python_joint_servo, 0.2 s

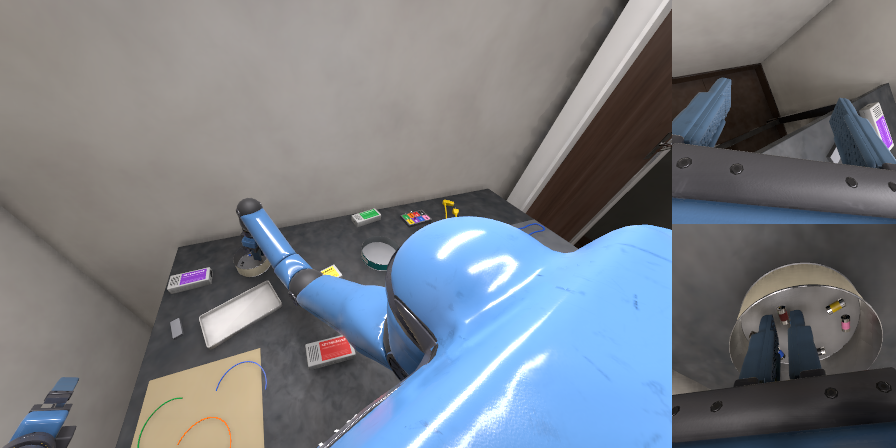R joints 6 45 64 4 -104 -37, 691 -266 39, 9 5 -99, -53 85 0, 14. L joints 6 0 135 0 -80 -146, 549 263 130, 81 8 -58, 40 -79 45, 94. Torso joints 560. Base. Head -46 41. Camera 89 -61 694, 52 -54 -66, -72 -69 0
right.servo_j([0.104, 0.784, 1.118, 0.063, -1.821, -0.649])
right.gripper.move(0.014)
left.servo_j([0.102, 0.001, 2.351, 0.002, -1.398, -2.553])
left.gripper.move(0.094)
torso.move(0.560)
base.move(0.000, 0.000, 0.000)
head.move(-0.808, 0.722)

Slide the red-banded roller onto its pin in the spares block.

right.servo_j([0.105, 0.772, 1.098, 0.063, -1.787, -0.651])
head.move(-0.807, 0.722)
